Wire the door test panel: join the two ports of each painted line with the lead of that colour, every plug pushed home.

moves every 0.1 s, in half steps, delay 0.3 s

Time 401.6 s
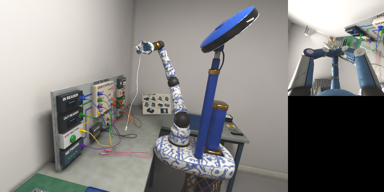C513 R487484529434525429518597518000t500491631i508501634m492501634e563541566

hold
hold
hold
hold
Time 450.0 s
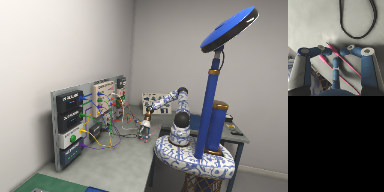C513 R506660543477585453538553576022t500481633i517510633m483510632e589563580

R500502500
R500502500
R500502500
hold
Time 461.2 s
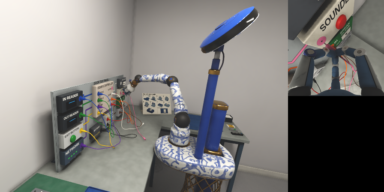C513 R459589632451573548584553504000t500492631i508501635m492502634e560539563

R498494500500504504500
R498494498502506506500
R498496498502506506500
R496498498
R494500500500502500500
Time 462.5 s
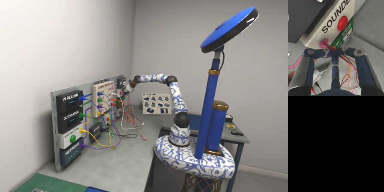C513 R456589632451571551582557501000t500492631i509501635m492502634e557538562

R494500500t500513489
hold
hold
R488496501
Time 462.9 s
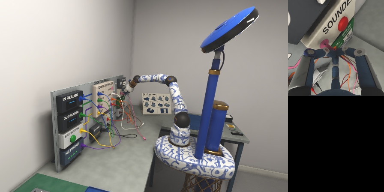C513 R455589632451571551582557500000t500493631i509501635m492502634e557539562

R480494503
R476498503
R474498503t500513489i473488474
R468500504
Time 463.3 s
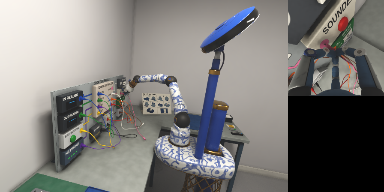C513 R455588632451571551582557500000t500493631i509501635m492502634e556539562

R466500504
R468504502
R472506502m525483475
R480502503
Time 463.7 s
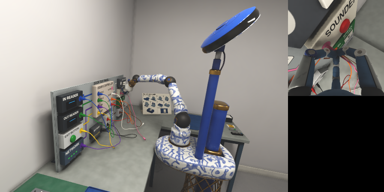C513 R453588633452571551583556500000t500495630i508504635m493506635e553541563

R484498503t500510491
hold
hold
hold
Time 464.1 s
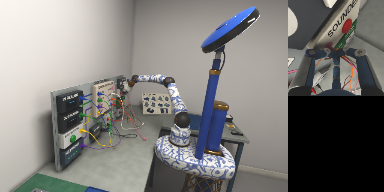C513 R452588633452571551583556500000t500496630i509504635m493506635e553541563

hold
Re497510510
Re505526526
Re510540539
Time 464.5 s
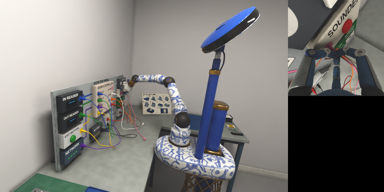C513 R452588633452571551583556500000t500496630i509504635m493506635e553541563

R484502503e510548543
R484502501500498502500e508554544
R482502501e502560542
Re498564540
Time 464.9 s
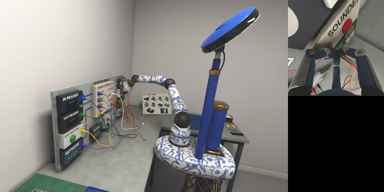C513 R452588633452571551583556500000t500496630i509504635m493506635e556547570

R482504501e492568538
R484504503e490566533
R484504503e489542519
hold
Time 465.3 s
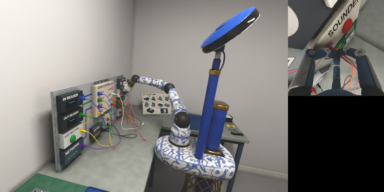C513 R452588633452571551583556500000t500496630i509504635m493506635e558560578

hold
Rm524484475
R486502501t500505495i480490482m517488483
R488498499t500494500i495498492m503496493
R492492494t500486504i507505497m491503498
R499480486t500486504i508506498m490504499
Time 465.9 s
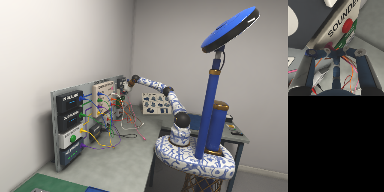C513 R452587633451571551582557500000t500496630i509504635m493506635e557565580

R517472477498498500500t500490503i509506499m489504500
R548476467496486500500t500494500i505503500m495502500
R578490458494472500500t500498499i501501500
R591508447490458499500t500500499m501500500
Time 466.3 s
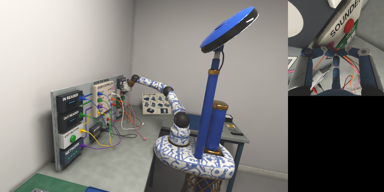C513 R452585631450570551582557501017t500483633i514508632m486508632e559562580

R587526437488446499500e609556518
R574538434488440499500e587574519
R564542432488438497500e565576514
R552546431488438495500e539570512
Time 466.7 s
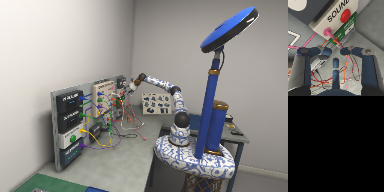C513 R468585620441573535581557517024t500480632i517510632m483510632e582567583

R546548433488438493500e521566511
R541550436487438491500
R537550436489436491500
R532552434491436490500
